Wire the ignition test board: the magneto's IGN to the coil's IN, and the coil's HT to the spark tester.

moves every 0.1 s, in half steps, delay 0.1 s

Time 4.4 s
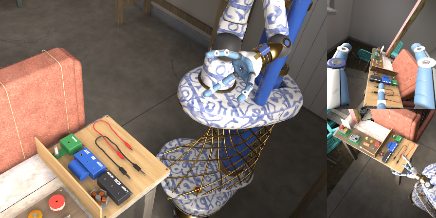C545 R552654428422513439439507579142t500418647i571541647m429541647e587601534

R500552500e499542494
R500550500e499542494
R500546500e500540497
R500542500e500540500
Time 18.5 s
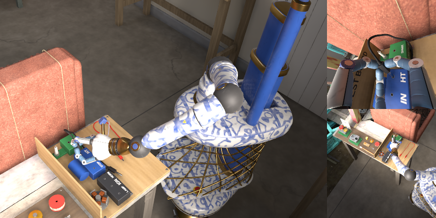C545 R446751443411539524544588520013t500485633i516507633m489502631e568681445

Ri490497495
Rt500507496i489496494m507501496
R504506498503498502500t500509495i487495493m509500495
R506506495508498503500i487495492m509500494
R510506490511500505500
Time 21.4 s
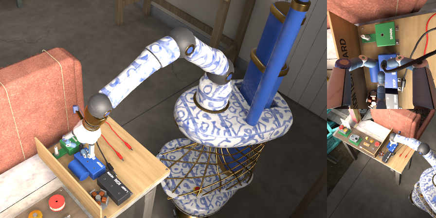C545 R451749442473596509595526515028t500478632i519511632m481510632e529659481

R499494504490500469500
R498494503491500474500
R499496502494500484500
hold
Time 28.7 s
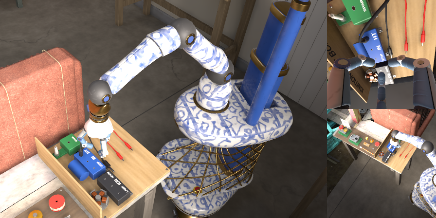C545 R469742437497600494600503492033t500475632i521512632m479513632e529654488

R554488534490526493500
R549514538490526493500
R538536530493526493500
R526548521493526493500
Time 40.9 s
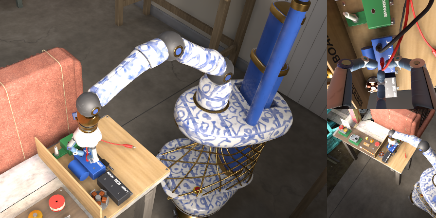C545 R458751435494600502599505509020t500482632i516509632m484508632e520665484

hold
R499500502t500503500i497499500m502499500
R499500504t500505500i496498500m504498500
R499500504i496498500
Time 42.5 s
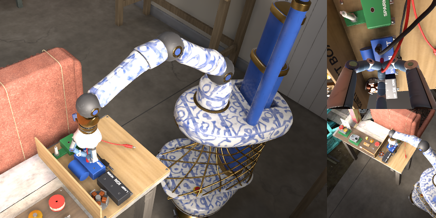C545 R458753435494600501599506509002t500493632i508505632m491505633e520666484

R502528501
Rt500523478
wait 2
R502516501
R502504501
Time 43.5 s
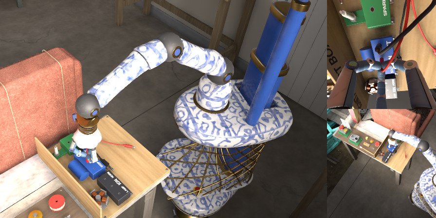C545 R458752435495600502599505509002t500492633i508505634m491505634e520666484

Rt500519484i476486475m525486475
R500498500
Rt500518484m524486475
R500498500t500511489i483490483m517491483
Rt500496496i499499494m502499494
Rt500486500i511506498m490506498
Rt500484502i513508500m487508500
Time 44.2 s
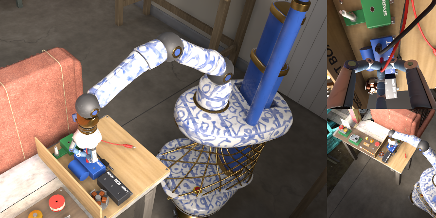C545 R458753435495600502599505509003t500489632i509504631m491504631e520666484

Rt500488501i512508502m487508502
Rt500496499i506504501m494504501
Rt500500499i501501500m499501500
hold
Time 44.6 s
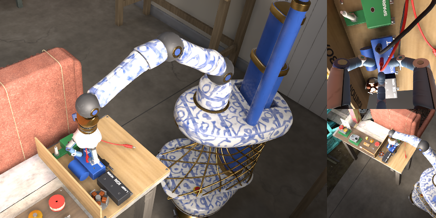C545 R458752435495600502599505509032t500476632i521512632m479512632e520666484

R500498500
R500496500
R503490500
R507486497
R516484492
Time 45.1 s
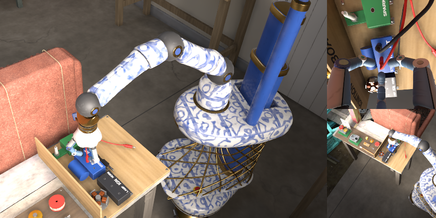C545 R458751435495600502599505509031t500477633i520512632m479512632e520665484

R524484487
R534482483500498497500
R541480480498496496500
R545470485496494495500
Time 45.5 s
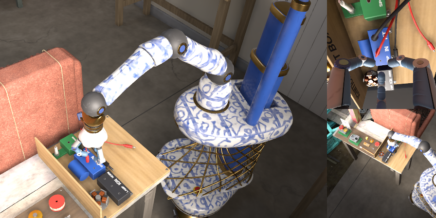C545 R464747431496600501599504510031t500477633i520512632m479512632e523662484

R546458498496494495500
R545448520496492492500
R545444537494492491500e535448540
R545452557494492491500
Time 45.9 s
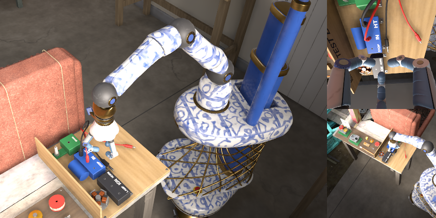C545 R474738433500600498599501516031t500477633i520512632m479512632e528654488

R549466569496492492500
R550490575496492492500
R550512575496492492500
R542536565496492492500
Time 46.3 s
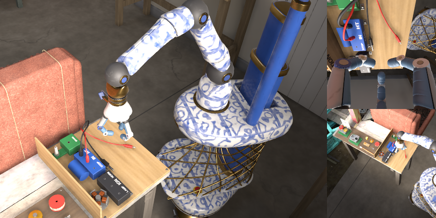C545 R485733447505600494598497522031t500477633i520512632m480512632e538643500

R533554550493490493500
R523564533493490493500
R514562522495492494500
R508548513496494495500
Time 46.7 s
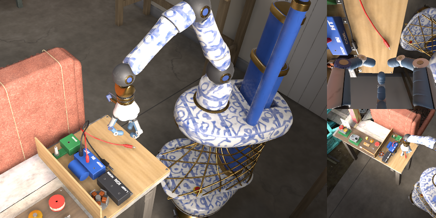C545 R492745457510599489596493529031t500477633i520512632m480512632e540640506

R506530509
R504514505
hold
hold
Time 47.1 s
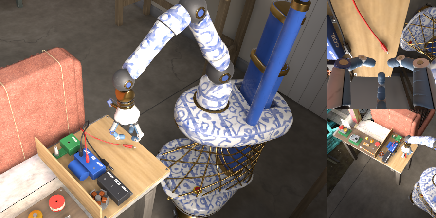C545 R493751458512599488595492530031t500477633i520512632m480512632e536641507

hold
R497512500500498500500t500501500
R495526504t500506497i493496496m508496496
R494546505500496500500t500502500i499499500m502499500
R494556508502494501500t500505498i494497497m506497497e461526506
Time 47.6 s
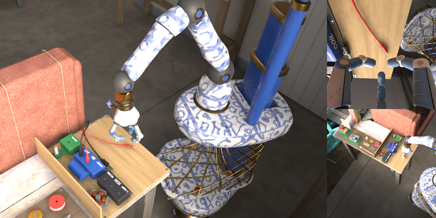C545 R493754459513599489595492531027t500478632i519511631m481511631e535643506

R494556508t500511494i486492491m513492491e459528513
R495546507t500501500i498499500m502498500e465524512
R499534502t500495503i505503504m494503504e475516507
R500526500m491505506e479514505
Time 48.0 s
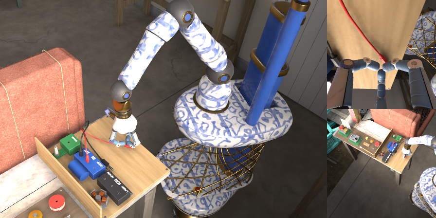C545 R492765460513599490594492534006t500487628i509505626m491505626e527648508

R500518500i505503503e487510505
R500512500e491508506
hold
R502502501500498500500
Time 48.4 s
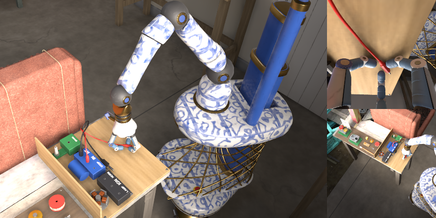C545 R492769460512599490594492534024t500480632i517510632m482510632e523651509

Rt500499501i501500501
R500502500500500500500
Rt500502501i499499501m502499500
Rt500504501i497498501m504498500
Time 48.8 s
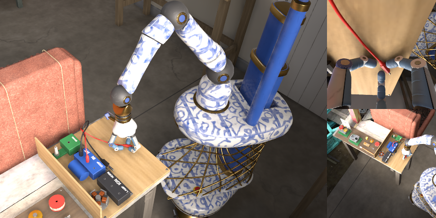C545 R492769460512599490594492534024t500480632i517510632m482510632e523651509

Rt500504501
Rt500504501i496498501m504498501
Rt500503501i496498501m504498501
Rt500501500i501500500m502499500
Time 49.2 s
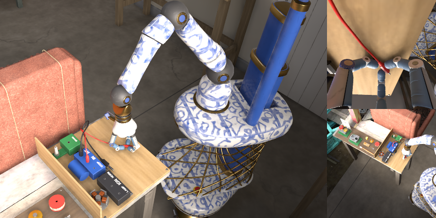C545 R491769460512599490594492534015t500485632i514508632m486508633e523651509

Rt500500499i498498499m502499498
Rt500502497i495497496m505498495
Rt500504498i493496496m507497495
R500498500m506498496
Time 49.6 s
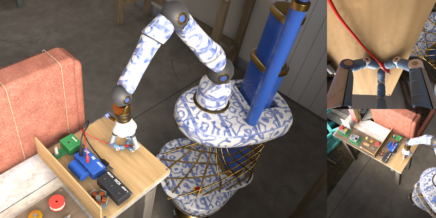C545 R492769460512599490594492534013t500486631i513508631m488506631e523651509

R500492500
R501480498499500504500i493495496
R501466496500500510500t500501499i495496497m503502499
R500450490502502518500
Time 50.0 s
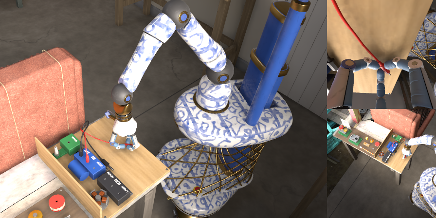C545 R492766460510599490594494534011t500487631i513508632m488505631e525650509

R497438483501502526500
R497434476501502530500t500502499i495496498m504499498
R495436469501502533500
R492440460502502536500
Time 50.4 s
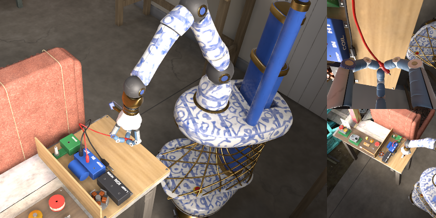C545 R490754456490599490594512533011t500487631i513508632m488504631e537641508

R489442453502502536500i494496497m505500498
R490452449502502536500
R488464447502502536500i495497497
R487478442500502537500t500502499i494496496
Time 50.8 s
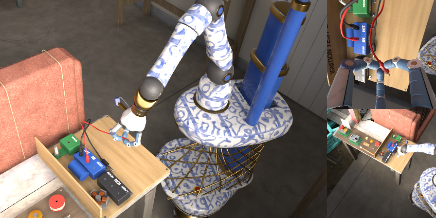C545 R487742446464593492588536532010t500487631i513508633m488504631e549637503

R485490438500502537500t500503499i493496496m506500497
R487500436499502536500t500503498i492495495m506499496
R485504438499504536500
R485508438500504537500
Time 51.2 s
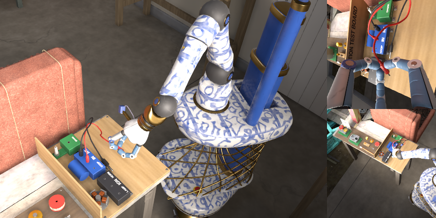C545 R483740432441581493576558531010t500488631i512508632m489503631e553639493

R484514440500502537500
R486520441500502537500i493495495m506501497
R487524446500502537500
R488528452500502534500
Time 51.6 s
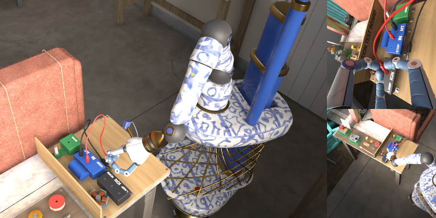C545 R480742419422562494558576530009t500488631i512508632m489503631e554646477

R489528460501502530500
R493528473500500524500
R497526483500500520500
R500520493501500513500t500501499i495496496m506502497
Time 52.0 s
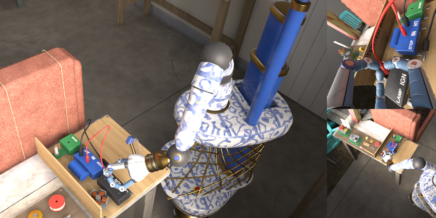C545 R477748411411545495542586529009t500488631i512508632m489503631e556657464

R500512497500500507500t500501500i496496497m505503498
R498506499
R500502500i495496497
hold
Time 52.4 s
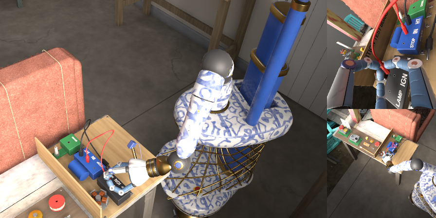C545 R477750410409541495538588529010t500488631i513508632m489504631e556661460

hold
hold
hold
R499504502500500503500
R500506503
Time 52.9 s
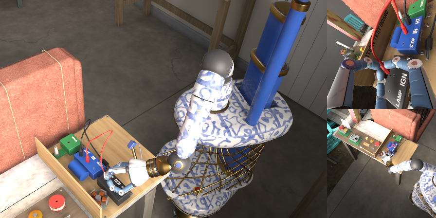C545 R477750411409541495538588529010t500488631i513508632m489504631e556661460

R500510503502500504500
R499510504502500504500
R499510502
R502510501
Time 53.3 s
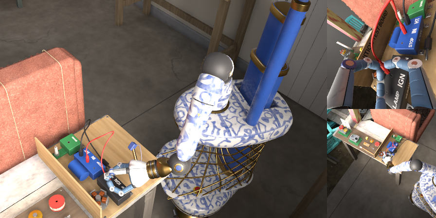C545 R477752411408539496536588530010t500488631i513508632m489504631e557663458

R502508501
R500508500
hold
R500504500t500502499i493497497
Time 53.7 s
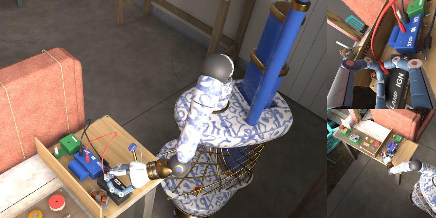C545 R477753411408538496535588530010t500488632i513507632m489503631e556664457

R500504500502500501500t500502498i492497496m506501497
Rt500503498
Ri492496495
hold
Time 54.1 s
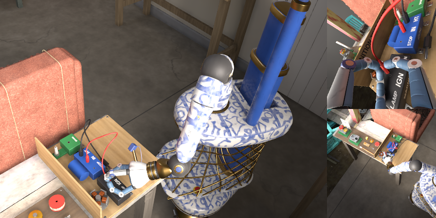C545 R477753411408539496536588530009t500487631i513507632m489503631e556664457

hold
Ri492497496
hold
hold
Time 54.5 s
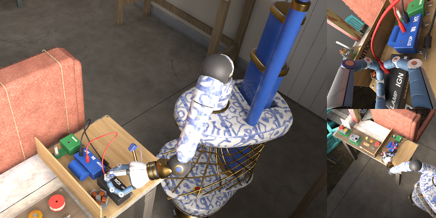C545 R477753411408539496536588530009t500488631i513507632m490503631e556664457

hold
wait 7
R504502498507498497500
R508502496510496493500t500506495i487494492m510500493
R512502497515496486500t500510492i482492487m515497488
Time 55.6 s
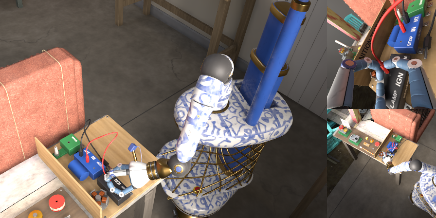C545 R477753411409540496537587533009t500488631i513507632m490502631e556664458

R515504496520494480500i482491487
R516506494519494474500m515499489
R512508494515496469500t500509494m513502492
R506508495507498466500
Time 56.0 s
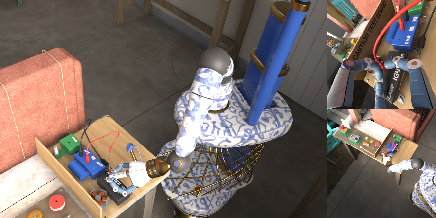C545 R480754411416554499548576544007t500489629i513508632m492499628e555661461

R502510497503500468500
R501512498
R500510497500498497500t500508496i482488485m513504493
hold
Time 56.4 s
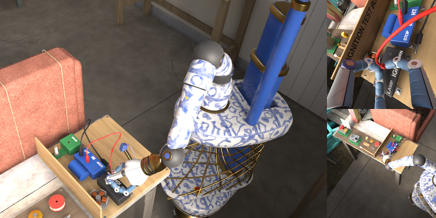C545 R481755410426567500559566546006t500490629i513508633m492499628e550658465

hold
R500510497498500499500
hold
Rt500507496i482488484m513505493
hold
R500512497499500504500m512506494
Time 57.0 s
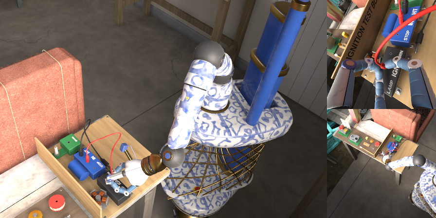C545 R481755410425567499559566546007t500490629i514508632m492499629e550658465

R500512497499500509500
R500510497499500512500
R498510496499500512500
hold
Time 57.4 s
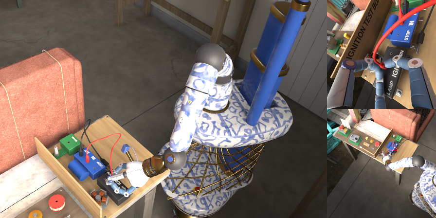C545 R481756410422562499555570546007t500490629i516506632m492499629e552660463

hold
Rt501506497i478491484
hold
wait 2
R500504500501500488500t501505498i483493489m508501496
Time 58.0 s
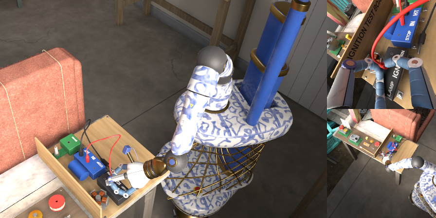C545 R480756410420560499553571546007t500490629i516505632m492500629e552660462

R499502502500500476500t500502499i493497497m503501499
R497500500499500470500t500499500i500500501m500501500
R497498500500500466500t500499500i501500500m499501500
R496494502501500464500t500498500i501501500m498501500
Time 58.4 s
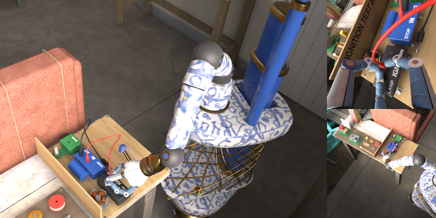C545 R481756410429571500563563546009t500489630i517505632m492500629e548658466

R497490505500500463500t500498500i501501499m497501500
R498488503500500463500t500496500i502501499m497502500
R498486503500500463500
R499488502500500463500t500499500i500499500
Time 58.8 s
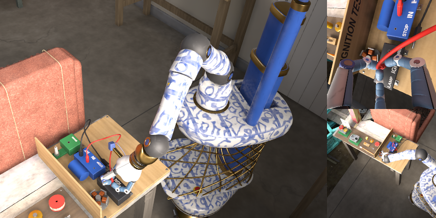C545 R481755410450587500577544546014t500486630i519506632m489501629e539657473

R498488503500500463500t500499501i498501501m496504502
R499490502500500463500t500498502i497502501m496505503
R498490503500500463500m496505502
R499490502500498466500t500498502i499502500m498504502
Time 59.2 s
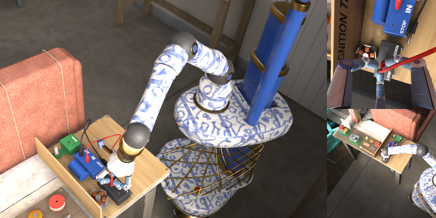C545 R481752411475597500586522546018t500483631i518508633m486505631e529661478

R499492502500498473500
R499496502500500483500m499502501
hold
hold
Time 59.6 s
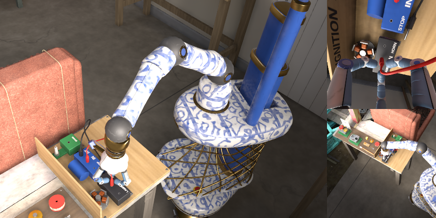C545 R482751411494600500588505546021t500481633i517509633m484509633e522667479

hold
Rt500503500i497499500m503498500
Rt500505500i496498500m504497500
Rt500505500i496498500m505497500
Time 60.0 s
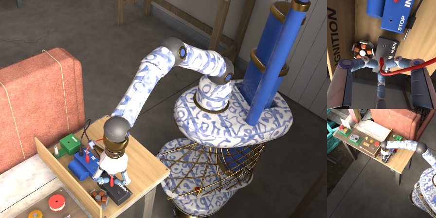C545 R482751411495600500589504546019t500483633i515509633m485509633e522667479

Rt500505500i496497500m505497500
Rt500504500i496497500m505498500
Rt500505500i496497500m505497500
Rt500505500i495498500m505497500
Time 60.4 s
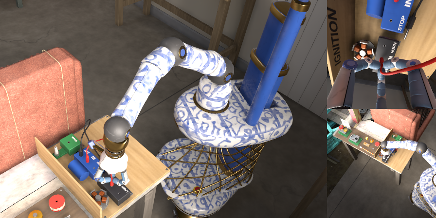C545 R482751411495600500589504546006t500489633i511506633m491505633e522667479

Rt500505500i495498500m505497500
Rt500505497i493496495m507496495
R502502501t500515488i480489482m520488481
Rt500523478i472484466m528483465
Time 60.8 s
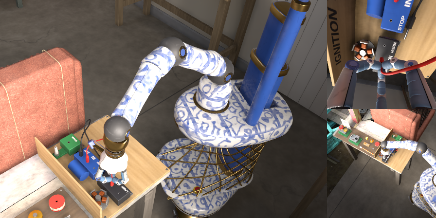C545 R482751411495600500589504546002t500492633i509505634m492505634e522667479

R500502500t500525476i470483462m530482460
hold
R500508500
R500514500
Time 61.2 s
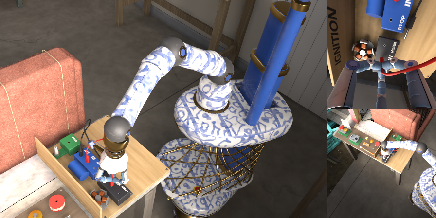C545 R482751411495600500589505546002t500493633i509505633m492505634e522667479

R500522500m530482461
R498528499
R498534499
R498536499
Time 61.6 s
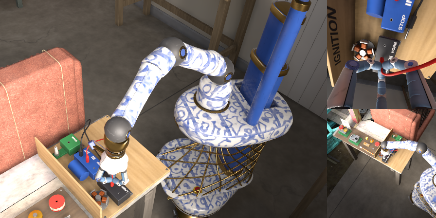C545 R482752411495600499589505546002t500493633i509506633m492505634e522667479

hold
hold
hold
R500514500
R500502500
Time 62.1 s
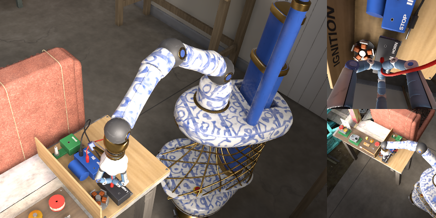C545 R482752410495600500589505546002t500492633i509505633m492505634e522668479

R500498500
R500496500
R500494500
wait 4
R502492501
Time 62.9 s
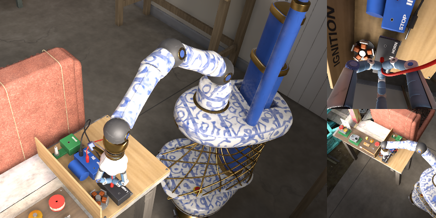C545 R482752410495600500589504546001t500493633i509506634m493505634e522668479

R502490501
hold
Rt500525475i470482462m531482460
hold
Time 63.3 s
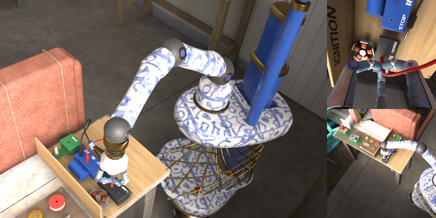C545 R482751410495600500589504546001t500493634i508505634m493504634e522667479

hold
hold
hold
hold
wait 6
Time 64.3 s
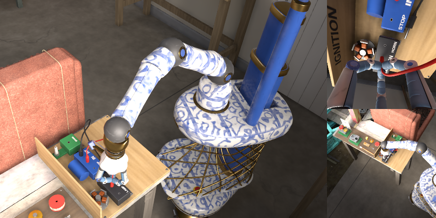C545 R482751410495600500589504546000t500493634i508505634m493504634e522667479

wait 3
Rt500524475i471482464m530483462
Rt500514485i480488478m520489477
R499498502t500496496i500499494m500501493
Rt500484499i512507499m487508498
Rt500482500i514509500m484510500
Rt500486501i513508503
